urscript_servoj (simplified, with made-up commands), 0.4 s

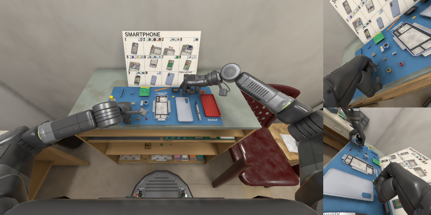R joints 65 49 -64 93 111 -51 -48, 506 -118 66, 9 33 -94, 24 91 34, 0, tips 21 45 80, 17 48 125, 6 44 75, -10 40 66, -23 39 60. L joints 52 46 -64 136 28 -99 77, 388 157 18, 2 1 -100, -100 -9 -2, 4, tips 18 -33 107, 18 -60 108, 6 -43 74, -10 -40 66, -21 -39 60. Torso joints 291. Base. Head 0 50. Camera 89 -1 494, 61 0 -79, 0 -100 0
right: servoj([1.1390, 0.8479, -1.1229, 1.6177, 1.9439, -0.8934, -0.8458])
right: rq_move(255)
right: set_thumb([0.021, 0.045, 0.080])
right: set_index([0.017, 0.048, 0.125])
right: set_middle([0.006, 0.044, 0.075])
right: set_ring([-0.010, 0.040, 0.066])
right: set_little([-0.023, 0.039, 0.060])
left: servoj([0.9032, 0.8086, -1.1181, 2.3694, 0.4969, -1.7298, 1.3354])
left: rq_move(245)
left: set_thumb([0.018, -0.033, 0.107])
left: set_index([0.018, -0.060, 0.108])
left: set_middle([0.006, -0.043, 0.074])
left: set_ring([-0.010, -0.040, 0.066])
left: set_little([-0.021, -0.039, 0.060])
set_torso([0.291])
set_base([0.000, 0.000, 0.0000])
set_head([-0.0017, 0.8744])

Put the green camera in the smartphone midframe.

right: set_index([0.018, 0.048, 0.125])
right: set_middle([0.006, 0.043, 0.075])
right: set_little([-0.022, 0.038, 0.060])
left: servoj([0.8954, 0.8132, -1.1186, 2.3727, 0.4850, -1.7175, 1.3408])
left: rq_move(255)
left: set_thumb([0.018, -0.037, 0.107])
left: set_index([0.018, -0.056, 0.108])
left: set_middle([0.005, -0.043, 0.074])
set_base([0.000, 0.000, -0.0001])
set_head([-0.0039, 0.8723])
